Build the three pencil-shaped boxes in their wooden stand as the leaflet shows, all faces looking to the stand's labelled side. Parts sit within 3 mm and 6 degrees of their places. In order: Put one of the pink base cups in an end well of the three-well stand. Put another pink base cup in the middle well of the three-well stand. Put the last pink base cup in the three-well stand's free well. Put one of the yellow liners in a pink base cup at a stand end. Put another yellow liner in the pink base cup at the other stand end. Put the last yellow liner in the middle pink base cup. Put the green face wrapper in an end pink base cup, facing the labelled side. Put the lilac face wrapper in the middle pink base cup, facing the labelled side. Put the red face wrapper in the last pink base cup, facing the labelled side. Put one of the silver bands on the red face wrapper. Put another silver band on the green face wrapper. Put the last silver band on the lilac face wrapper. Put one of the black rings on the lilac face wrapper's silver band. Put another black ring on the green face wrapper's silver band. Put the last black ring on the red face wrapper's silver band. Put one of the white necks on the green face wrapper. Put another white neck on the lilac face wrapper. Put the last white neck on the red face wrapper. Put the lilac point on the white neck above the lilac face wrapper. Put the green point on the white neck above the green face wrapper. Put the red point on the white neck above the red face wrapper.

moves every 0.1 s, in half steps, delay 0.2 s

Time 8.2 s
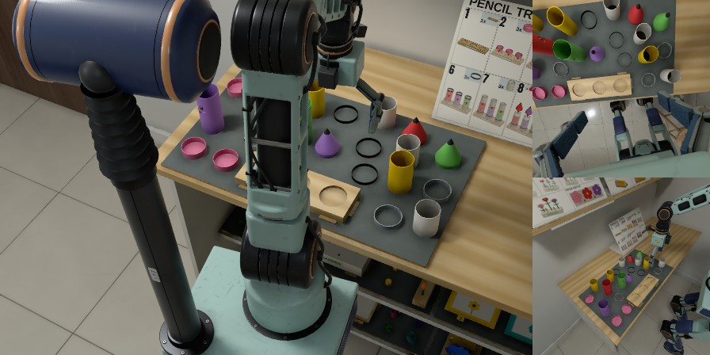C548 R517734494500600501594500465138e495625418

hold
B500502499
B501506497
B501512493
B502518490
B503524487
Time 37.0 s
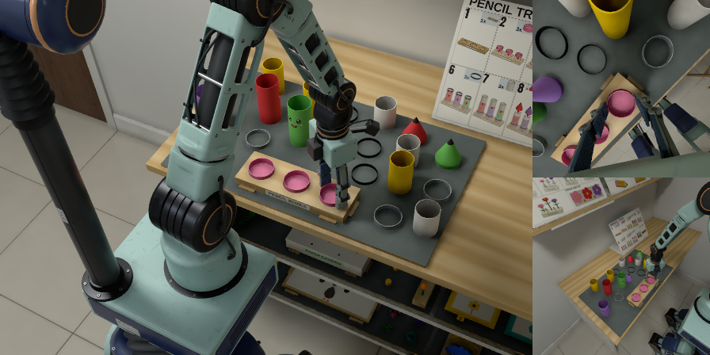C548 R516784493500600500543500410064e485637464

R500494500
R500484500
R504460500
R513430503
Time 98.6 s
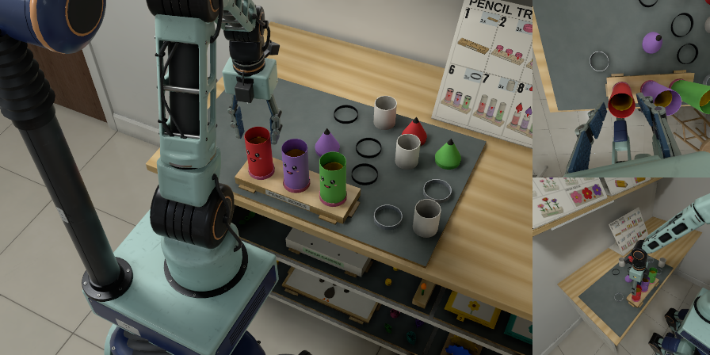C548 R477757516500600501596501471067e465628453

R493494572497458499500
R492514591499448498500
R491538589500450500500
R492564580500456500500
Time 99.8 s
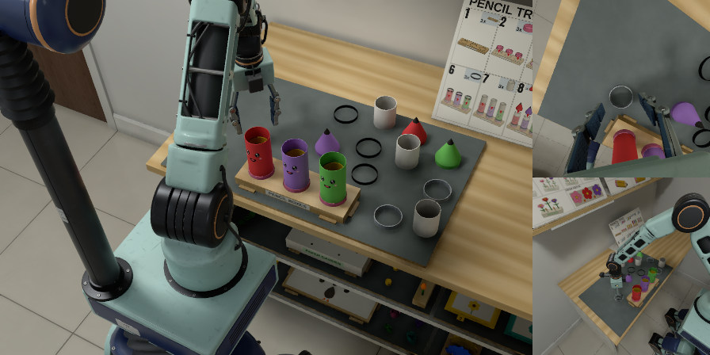C548 R474779544500600499596500527075e473646483

R500504500
hold
hold
hold
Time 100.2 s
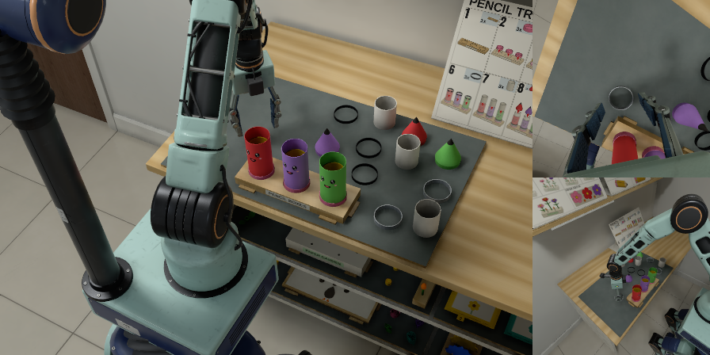C548 R474780544500600500596500527075e473647484

R500508500
R498518501
R497532499
R498540501
R500536500
R500522500
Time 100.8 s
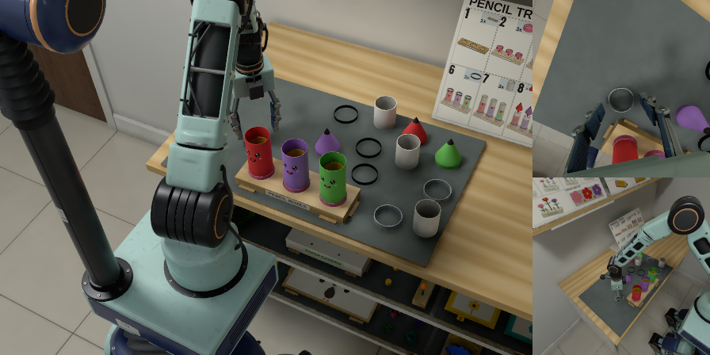C548 R474784544500600500596500527075e473649486

R500510500
hold
R500500500
R500500500500500500479
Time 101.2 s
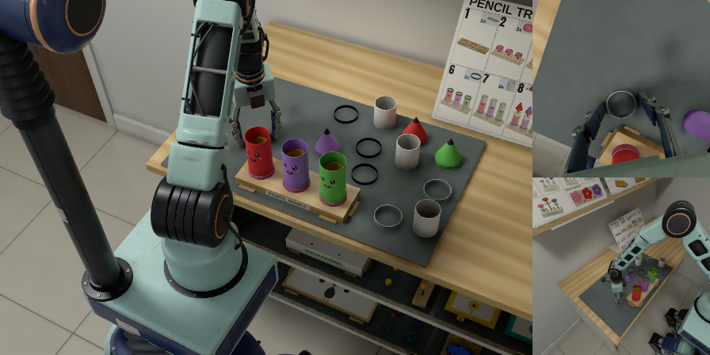C548 R474789544500600500596500527075e474652489

hold
hold
hold
hold
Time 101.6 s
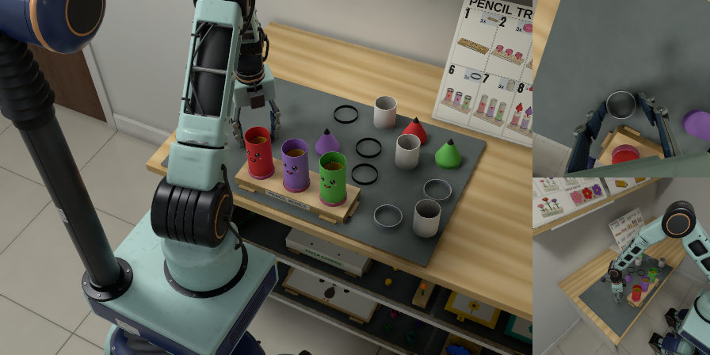C548 R474790545500600500596500527067e474652489

hold
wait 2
R500488500
R500472500
R500444500
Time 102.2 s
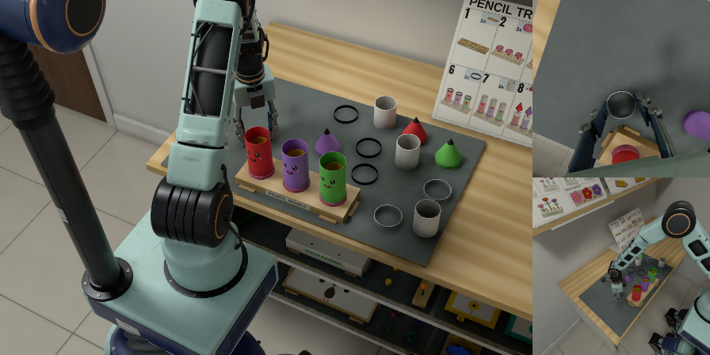C548 R474789544500600500596500527059e474652489

R500420500
R500404500
R499400498
R501400493500498500500
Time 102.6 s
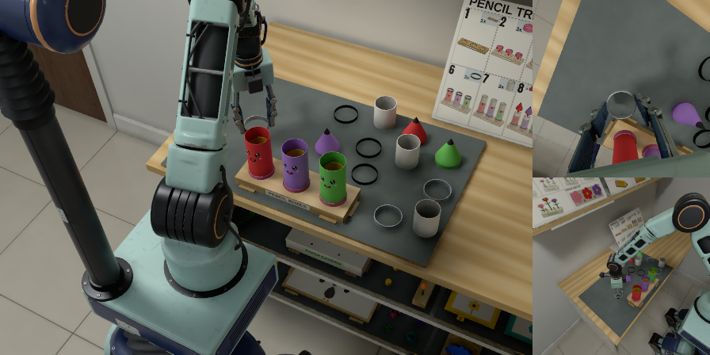C548 R474776544500600500596500527059e473646483

R502408486500492500500
R505426464498480501500
R506454439498468501500
R508478418498458501500
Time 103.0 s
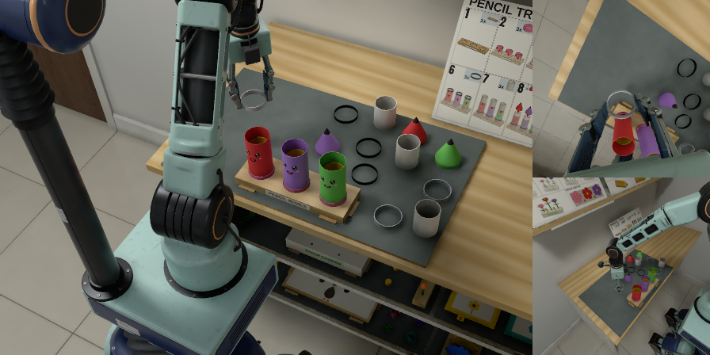C548 R474755542500600501595500531059e470637470

R509492406498452501500
R509498415498456501500
R508500431497464499500
R505504455497476499500
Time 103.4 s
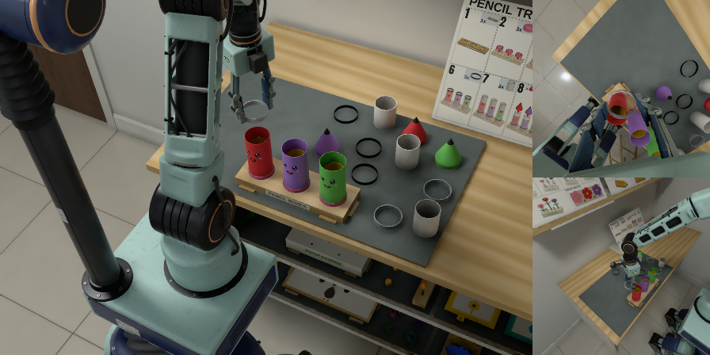C548 R476750524500600501581500559059e468629455

R502508477498488501500
R501510493500496500500
R501510497
R500508500
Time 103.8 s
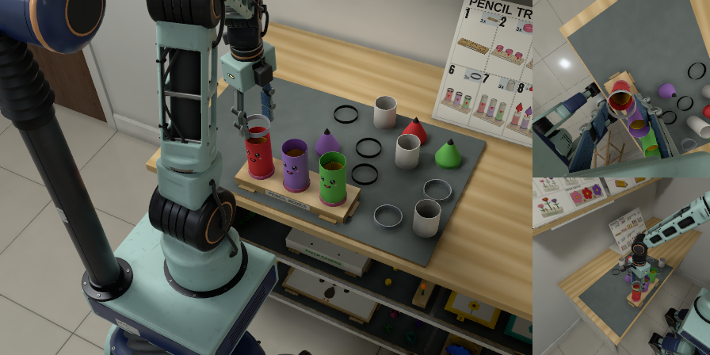C548 R477751516500600500571500571059e466627448

R498504501
R500502500
hold
R500500500
